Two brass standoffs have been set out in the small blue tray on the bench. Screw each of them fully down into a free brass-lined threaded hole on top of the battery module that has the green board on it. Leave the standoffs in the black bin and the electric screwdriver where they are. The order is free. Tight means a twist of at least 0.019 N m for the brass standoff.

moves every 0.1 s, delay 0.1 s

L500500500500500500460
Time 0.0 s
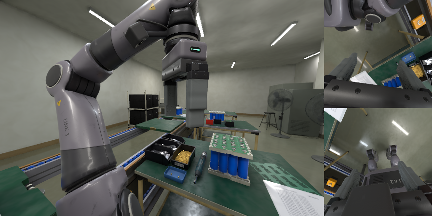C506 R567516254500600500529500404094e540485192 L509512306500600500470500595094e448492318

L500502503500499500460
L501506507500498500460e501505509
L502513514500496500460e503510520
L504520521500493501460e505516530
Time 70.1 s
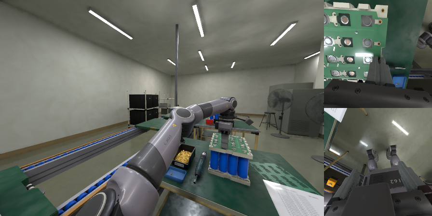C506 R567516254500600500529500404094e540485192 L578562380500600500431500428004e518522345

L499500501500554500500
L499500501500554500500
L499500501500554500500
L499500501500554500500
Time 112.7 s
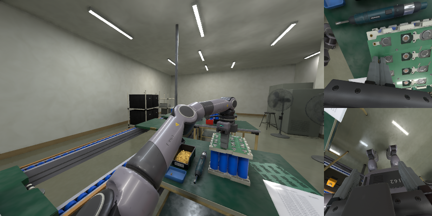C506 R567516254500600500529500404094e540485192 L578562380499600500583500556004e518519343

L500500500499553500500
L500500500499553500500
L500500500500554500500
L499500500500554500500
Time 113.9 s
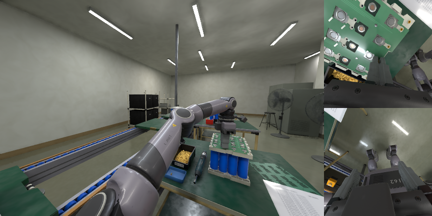C506 R567516254500600500529500404094e540485192 L578562380500600500477500403004e518522345

L499500500500553501500
L499500500500553501500
L499500500500554500500
L499500500499554500500
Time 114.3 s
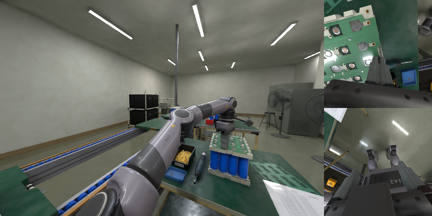C506 R567516254500600500529500404094e540485192 L578562380500600500415500448004e517523345

L499500500499542501500
L499500500500521501500
hold
hold
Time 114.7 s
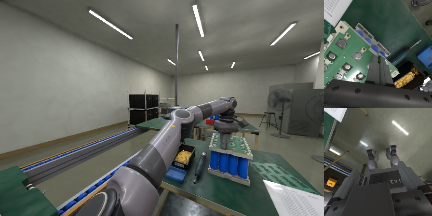C506 R567516254500600500529500404094e540485192 L578562380499600500400499494005e518524345

L499500500500500500511
hold
hold
hold
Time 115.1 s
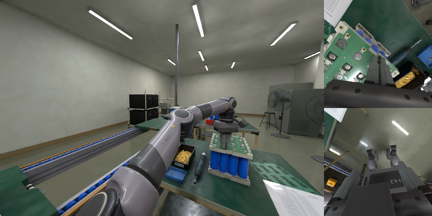C506 R567516254500600500529500404094e540485192 L578562380500600500400500494006e517523345

hold
L500496500
L497491500500501500500
L489489500500503500500
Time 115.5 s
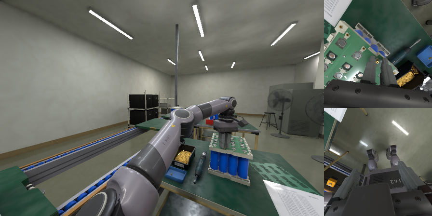C506 R567516254500600500529500404094e540485192 L578561380499600500400499494016e517523345

L480489500500504500500
L470491501499507500500
L461494501499509500500e454493516
L454498501499511500500e447496515
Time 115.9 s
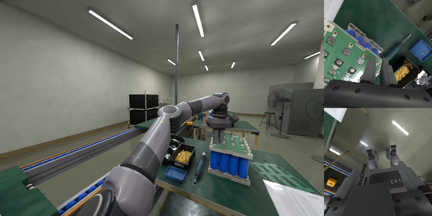C506 R567516254500600500529500404094e540485192 L568557380499600500400499503016e508520349

L450502501499512500500
L448504501499512500500
L448504501499512501500
L448504501499512501500
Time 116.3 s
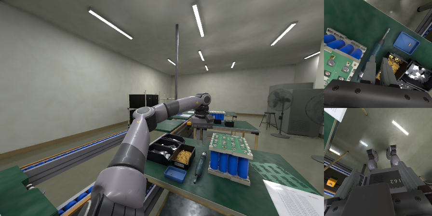C506 R567516254500600500529500404094e540485192 L546558380500600499402500520016e484522355

L451504501499511501500e458523504
L463506501499508501500e471519502
L476507501500506501500e481517501
L481508501500504501500e486516501
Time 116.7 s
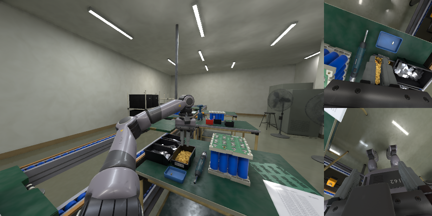C506 R567516254500600500530500404094e541485192 L530560380500600498406501533016e468532358

L482507501500504501500e487514500
L484508501499503501500e488510499
L487510501499502500500e489510499
L490512500500502500500e490511499
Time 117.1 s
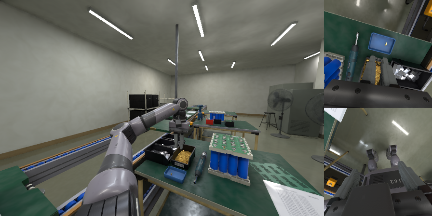C506 R567516254500600500529500404094e541485192 L522563381499600498408500539016e462539358

L492512500500503500500e490506498
L492512500e486497495
L491512500500502501500e483487492
L490519500500502501500e484483491
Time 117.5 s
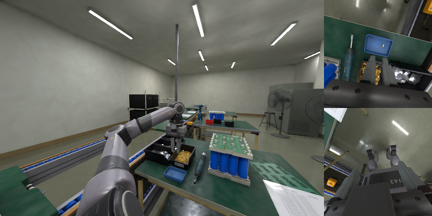C506 R567516254500600500529500404094e540485192 L518569381499600498409501542016e457541357

L489527501500502500500
L490526501500502500500
L493519500
L497511499500501500500
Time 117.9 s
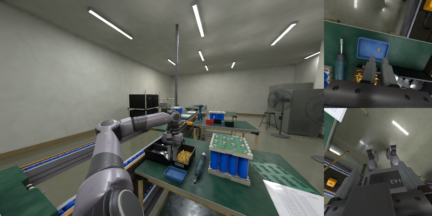C506 R567516254500600500529500404094e541485192 L513579381499600497411500545016e450535353

hold
L500501500
hold
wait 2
L499508498
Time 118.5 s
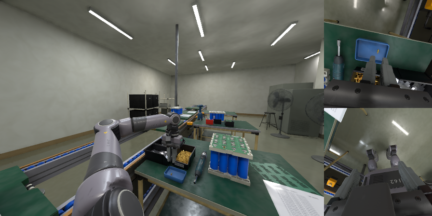C506 R567516254500600500529500404094e540485192 L513581381499600498411500545016e449534352

L497517496500501500500
L496526495
L496533495500501500500
L498532496500501500500
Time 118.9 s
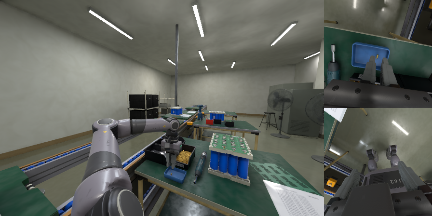C506 R567516254500600500529500404094e540485192 L512588379499600497411500546016e447533351

L499526498
L499517499
L500509500
L500503500
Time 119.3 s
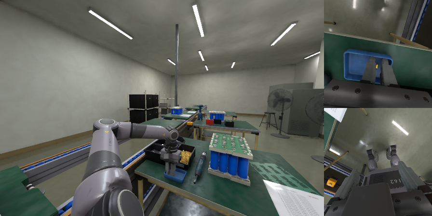C506 R567516254500600500529500404094e540485192 L511600378499600497412500547016e447533351

hold
hold
L500501500500500500484
hold
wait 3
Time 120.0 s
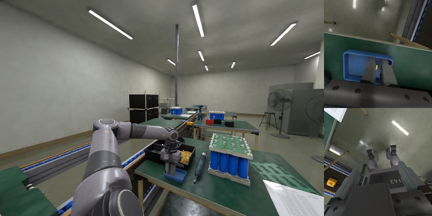C506 R567516254500600500529500404094e540485192 L511600378499600498412500547013e447533351

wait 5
L500501500500500500505
hold
hold
hold
hold
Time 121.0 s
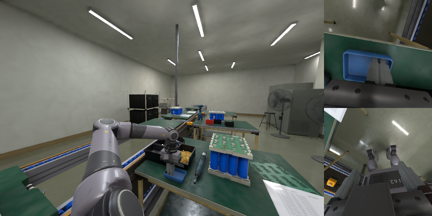C506 R567516254500600500529500404094e540485192 L511600378499600498412500547005e447533351

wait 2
L501497500
L501492500
L501482501499499500500
L501472500499497500500
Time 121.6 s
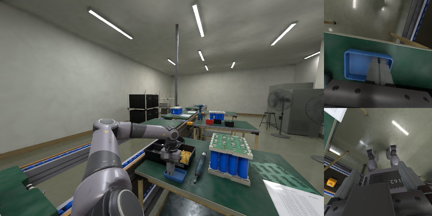C506 R567516254500600500529500404094e540485192 L512598378499600498412500547005e447533351

L504462500498491500500
L506455500497484501500
L509452500495477501500
L511451500494471501500e518495507
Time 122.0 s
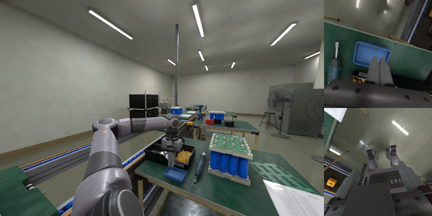C506 R567516254500600500529500404094e540485192 L513583378499600495406501535005e448533352

L514455500492468501500e521482503
L517459500492468500500e521467497
L520465501491468499500e521459491
L523469502491468497500e520466491
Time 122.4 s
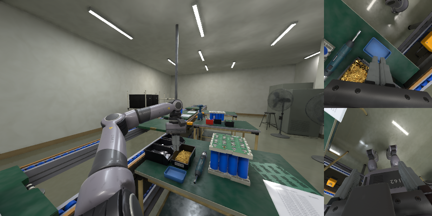C506 R567516254500600500529500404094e540485192 L518565378501599486400501497005e456526353

L526476502490470495500e517481495
L526482503490471494500
L525486503490473493500
L524488503490475491500
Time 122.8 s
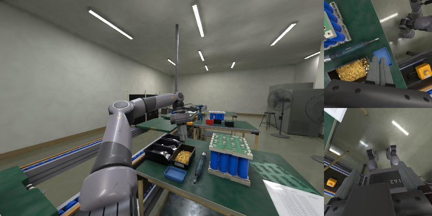C506 R567516254500600500529500404094e540485192 L528553379515596475412501452005e464516350

L522491503490477489500
L521493503490479487500
L520494503491480486500
L519494503491481486500
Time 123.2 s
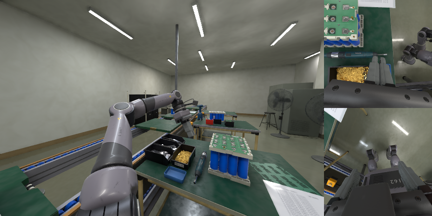C506 R567516254500600500529500404094e540485192 L539548380542586470438503421005e463518351

L519494503491482486500
L519495504492484485500
L519495504492487484500
L518496503492490483500
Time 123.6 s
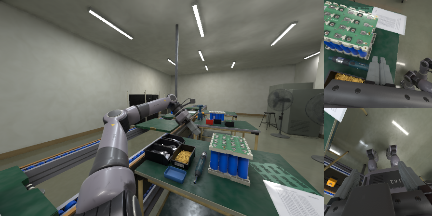C506 R567516254500600500529500404094e540485192 L547545382566571474462502407005e457526353

L518497502493494482500
L518498502494497480500
L517499503495498479500
L516499503495498480500
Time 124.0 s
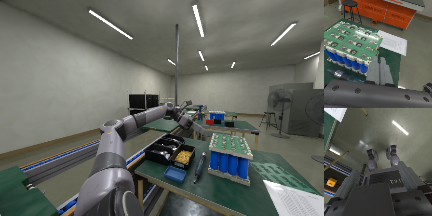C506 R567516254500600500529500404094e540485192 L555544383585547475472500404005e453536355

L517501503494498480500
L519504503494498480500
L519507504495499482500
L517509503496500485500
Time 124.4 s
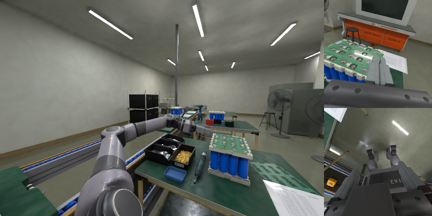C506 R567516254500600500529500404094e540485192 L563544384595517475475500403005e453543356

L514510502497499490500
L510509502498499494500
L506505501500500497500
hold
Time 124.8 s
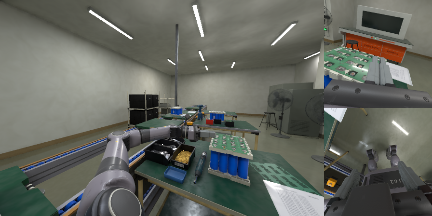C506 R567516254500600500529500404094e540485192 L569548385597499475475499403005e457547358

L500500500500500500500
hold
hold
L500503499
L500506498500501499500
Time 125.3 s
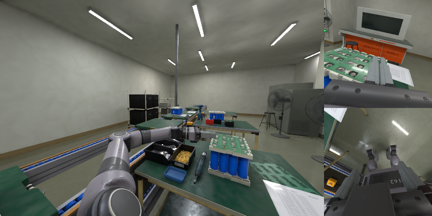C506 R567516254500600500529500404094e540485192 L570548385597498475475500403005e457548358

L500511498
L500515498
L500515498
L500513499
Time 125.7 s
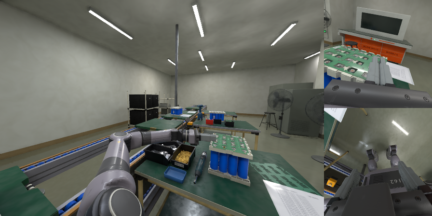C506 R567516254500600500529500404094e540485192 L570552385597497475475500403005e458548358

L500509500
L500506500
hold
hold
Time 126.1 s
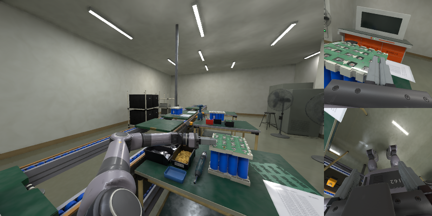C506 R567516254500600500529500404094e540485192 L570557384597497475475500403005e458549358

hold
L500500500
L500501500
L500502500
L500503500
L500503500
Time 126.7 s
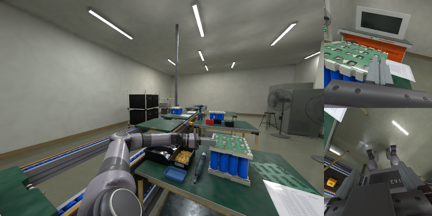C506 R567516254500600500529500404094e540485192 L570557384597497475475500403005e458549358

hold
hold
L501499500
L501498500
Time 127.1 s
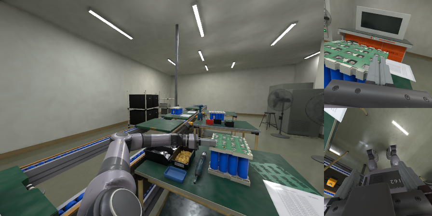C506 R567516254500600500529500404094e540485192 L570558384597497475475500403005e458549358

hold
hold
L500499500
L500500500
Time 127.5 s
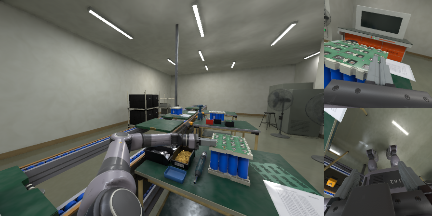C506 R567516254500600500529500404094e540485191 L570558384597498474474500403005e458549358

hold
hold
L500500500500500500515
hold
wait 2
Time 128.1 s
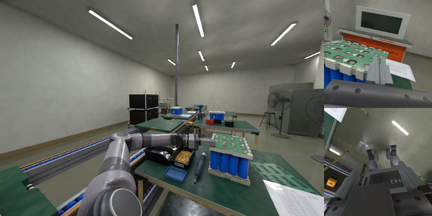C506 R567516254500600500529500404094e540485192 L570558384597497475475500403005e458549358

hold
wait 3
L500499500
L500497500
L500495500500500501500
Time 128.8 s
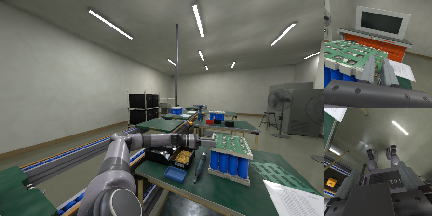C506 R567516254500600500529500404094e540485192 L570558384597497475475500403020e458549358

L501493499501500504500
L501493499502500507500
L502494499503501511500
L502496499504501515500
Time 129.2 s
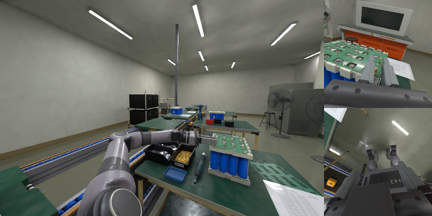C506 R567516254500600500529500404094e540485192 L570555384596506474474500403020e458548358

L502499499504500518500
L502501500505500520500
L502502500505500521500
L501502501505499521500
